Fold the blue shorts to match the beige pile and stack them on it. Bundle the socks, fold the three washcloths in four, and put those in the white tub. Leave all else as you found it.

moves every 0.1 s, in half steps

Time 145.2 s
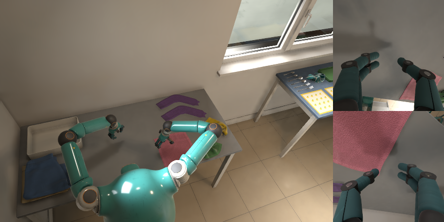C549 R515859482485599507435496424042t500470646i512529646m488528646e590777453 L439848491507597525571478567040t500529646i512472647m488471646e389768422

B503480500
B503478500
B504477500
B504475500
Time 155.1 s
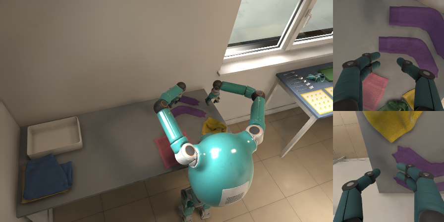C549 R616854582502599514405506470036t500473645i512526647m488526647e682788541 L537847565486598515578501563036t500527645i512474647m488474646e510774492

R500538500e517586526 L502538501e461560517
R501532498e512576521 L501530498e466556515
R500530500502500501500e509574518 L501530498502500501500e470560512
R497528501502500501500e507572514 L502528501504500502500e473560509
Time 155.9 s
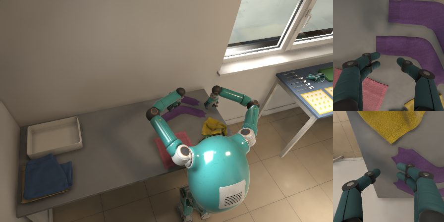C549 R616863582500598518405506471036t500473645i512526647m488526647e686820548 L537856565485597519578500563036t500527645i512474647m488474646e498799497

R498494499
hold
R500506500
R499504502
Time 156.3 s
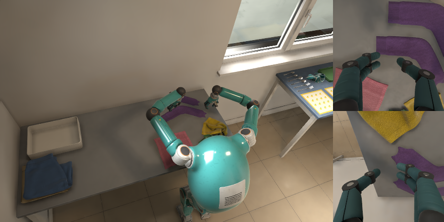C549 R616863582501598518405506471036t500473645i512526647m488526647e686820548 L538856565485597519578500563036t500527645i512474647m488474646e498799497

R496506509500504500500 L494508508
R490508517499510502500 L485514517501500498500
R483512527498514504500 L476520528
R478514536499518506500 L467522537503500499500
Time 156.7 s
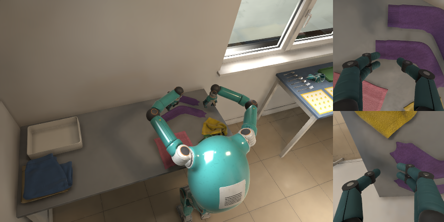C549 R613865586500599517402504478036t500473645i512526647m488526647e683821549 L534859570486597519578499563036t500527645i512474647m488474646e498801497

R474516545499522506500 L461526544504500497500
R472516549499524506500 L459530549
R470518550498526508500 L457532553504502497500
R469518552500526509500 L455530552504502497500
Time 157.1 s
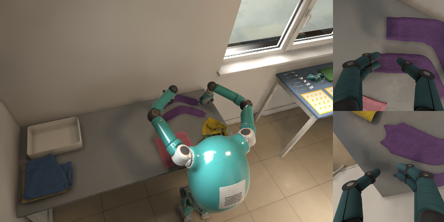C549 R607869597497599515400498497036t500473645i512526647m488526647e674824551 L525865581488597521578496563036t500527645i512474647m488474646e500806500

R469518552501526507500 L455530552504502497500
R470518550501526507500 L458530551
R473516547499524506500 L460530547504500497500
R475514543499522506500 L463524545
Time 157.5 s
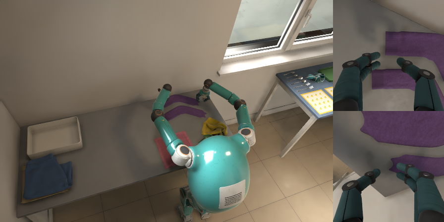C549 R601872606496599515401494514036t500473645i512526647m488526647e664826553 L517871590490597523578493562036t500527645i512474647m488474646e506812504

R478512536501518507500 L469518536503500499500
R484510528502514505500 L478516527503502499500
R492504516501508503500 L488510516
hold
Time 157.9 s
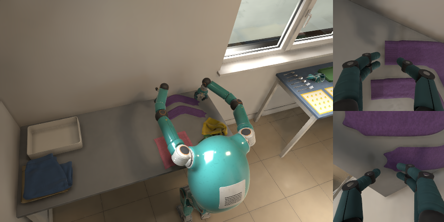C549 R598874612494599515403490524036t500473645i512526647m488526647e657826553 L512874596492597524578492561036t500527645i512474647m488474646e513815507

hold
hold
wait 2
R500500500 L498498499
R500496500 L498496499
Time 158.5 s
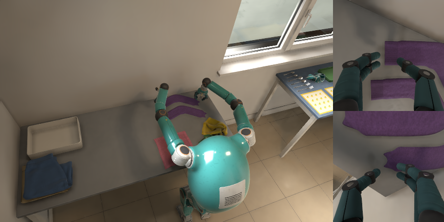C549 R598874612494599515403490524036t500473645i512526647m488526647e657826553 L512874596491597524579492561036t500527645i512474647m488474646e513815507

R500494500 L500494500
hold
hold
hold
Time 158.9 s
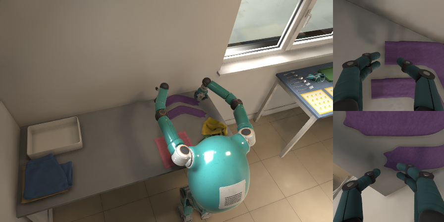C549 R598873612494599515403490524036t500473645i512526647m488526647e657826553 L512873596491597524579492561036t500527645i512474647m488474646e513815507

R497504501 L501504503
R494508499 L503508504
R491514500 L504514506
R488518501 L503518508
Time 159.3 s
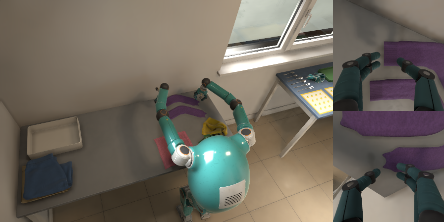C549 R596875612494599515403490524036t500473645i512526647m488526647e656826553 L512875597491597524579492561036t500527645i512474647m488474646e515816508

R487520500 L503522508
R488522501 L504522506
R491524500502500501500 L502522505
R494526499 L502524505
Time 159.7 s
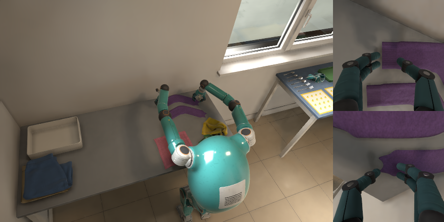C549 R594880612493599516403490524036t500473645i512526647m488526647e653829553 L513880599492597524578492561036t500527645i512474647m488474646e519819510

R497526501 L503526504
R500526500 L502524501
R500524500 L498522499
R500522500 L500520500
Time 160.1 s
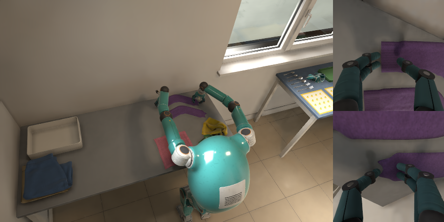C549 R594885612493598516403490524036t500473645i512526647m488526647e653831553 L513885599491597524578492562036t500527645i512474647m488474646e522822510

R500516500 L502516501
R500512500 L500512500
R500508500
hold
hold
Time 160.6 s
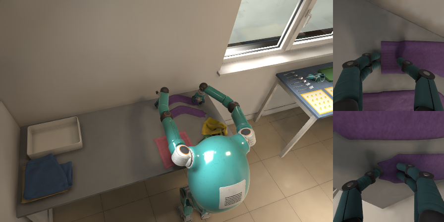C549 R594887612493598516403490524035t500473645i512526647m488526647e653833552 L513887599491597524578492562036t500527645i512474647m488474646e522823510

Rt500499501 L500502500496498503500
L501504498495496506500
L503504499496498505500
Lm500498501
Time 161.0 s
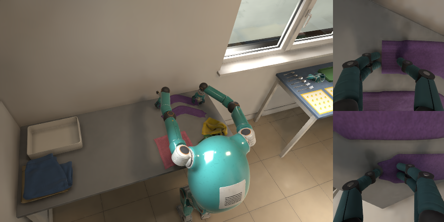C549 R594887612494598516403490524035t500474645i512526647m488526647e653832552 L513887598488597521578496563036t500527645i512474647m488475646e529824512

hold
hold
R497504501499500502500t500504501i500494500m500494500 L502502501t500495500i500505500m500503501
R496504500500500504500t500505500 L503502504m500504501
R493506501502498505500i500494500m500494500 L505502504501500498500t500495500i500505500m500504500e501502498
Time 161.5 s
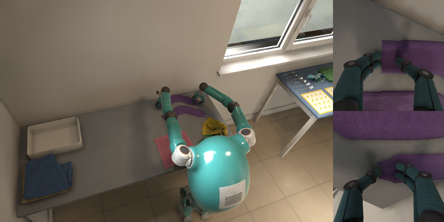C549 R593887612493598516404489524030t500475646i512522647m488522647e653833552 L513887598488597521578496563030t500524645i512477647m488476647e531824512

R495506502502498505500t500506500i500494500m500494500e509498500 L506502505t500495500i500505500m500505500e495502497
R495506502502500505500t500505500i500494500m500494500 L504504506503500499500t500495500i500505500m500505500e496500498
R494506504501500507500t500505500i500494500m500494500 L504504506504502497500t500495500i500505500m500505500e502500501
R494506504t500505500i500494500m500494500 L504502506t500495500i500505500m500505500e503502499
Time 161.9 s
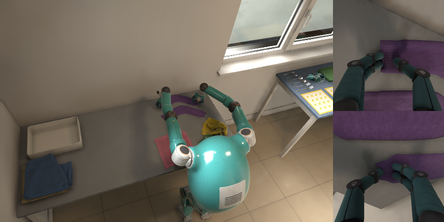C549 R593887613490598517404486523019t500480646i512517647m488516647e654832552 L514887599489597522578495563021t500519645i512482647m488480647e530824512

R493506501500498504500t500505500i500494499m500494499 L505502504t500495500i500505500m500505500e504502502
R493506501502498505500t500505500i500494499m500494499 L505502504501500498500t500495500i500505500m500505500e504502502
R493506501501500507500t500504500i500494499m500494499 L506502505t500495500i500505500m500505500e504500502
R495506502501500507500t500504500i500495500m500495500 L504502506503500499500t500495500i500505500m500505500e504500500
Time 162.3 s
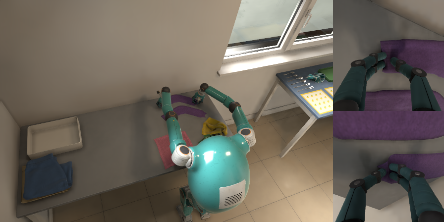C549 R591887613486597518404482522004t500487645i512509646m488508646e655833552 L515887599491597523578493562008t500512645i512488647m488486646e531824513

R493506501t500504500i500496500m500496500 L504502506504500497500t500495500i500505500m500505500e504500500
R493506501500500504500i500495500m500496500 L503502504t500495500i500505500m500505500e506502501
R493504501500500504500t500503501i500495500m500495500 L503502504t500495500i500505500m500505500e510502502
R497504501t500503501i500495500 Lt500495500i500506500m500505500e508502502
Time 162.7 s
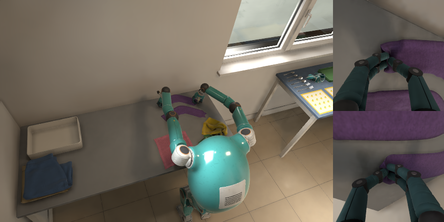C549 R590887613483597518405479522000t500491645i512504646m488504646e656833552 L516887600492597524578491562000t500507646i512493647m488491646e533824513

R498504499501498503500t500504500m500496500 Lt500495500i500506500m500504500
R497506501t500505500 Lm500505500
Rt500502499i500497499m500498499 Lt500498499m500506500
Rt500513494i500488495m500490495 Lm500507499
